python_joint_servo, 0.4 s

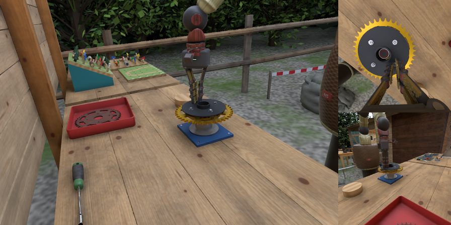R joints -6 38 31 68 0 43 112, 709 77 126, 0 0 -100, 96 -27 0, 7. Torso joints 391. Base. Camera 715 882 435, 12 -90 -41, -99 -10 -8
arm.servo_j([-0.110, 0.666, 0.537, 1.181, 0.004, 0.749, 1.952])
arm.gripper.move(0.007)
torso.move(0.391)
base.move(0.000, 0.000, 0.000)

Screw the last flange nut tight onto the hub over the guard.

arm.servo_j([-0.115, 0.721, 0.540, 1.146, -0.006, 0.727, 2.371])
arm.gripper.move(0.000)
